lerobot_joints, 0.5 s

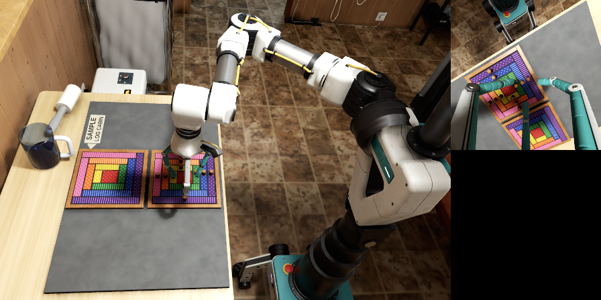R joints 94 45 -84 124 92 -94 49, 507 -122 114, 0 0 -100, 86 51 1, 61, tips 0 -37 200, 32 18 200, -32 18 200. Torso joints 289. Base. Camera 530 456 953, -13 -63 -77, -99 7 11
{"j1.pos": 94.4, "j2.pos": 44.8, "j3.pos": -84.4, "j4.pos": 124.4, "j5.pos": 92.3, "j6.pos": -94.4, "j7.pos": 49.0, "grip.pos": 35, "thumb_x.pos": 0.0, "thumb_y.pos": -37.3, "thumb_z.pos": 199.9, "index_x.pos": 32.0, "index_y.pos": 18.4, "index_z.pos": 199.9, "middle_x.pos": -31.7, "middle_y.pos": 18.5, "middle_z.pos": 199.9, "t1.pos": 288.9, "forward.pos": 0.0, "left.pos": 0.0, "turn_left.pos": 0.0}

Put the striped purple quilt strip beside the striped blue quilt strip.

{"j1.pos": 100.3, "j2.pos": 47.9, "j3.pos": -79.8, "j4.pos": 123.1, "j5.pos": 100.7, "j6.pos": -99.9, "j7.pos": 45.8, "grip.pos": 68, "thumb_x.pos": 0.0, "thumb_y.pos": -66.3, "thumb_z.pos": 200.0, "index_x.pos": 57.9, "index_y.pos": 33.4, "index_z.pos": 199.9, "middle_x.pos": -57.5, "middle_y.pos": 33.7, "middle_z.pos": 200.0, "t1.pos": 289.2, "forward.pos": 0.0, "left.pos": 0.1, "turn_left.pos": 0.0}
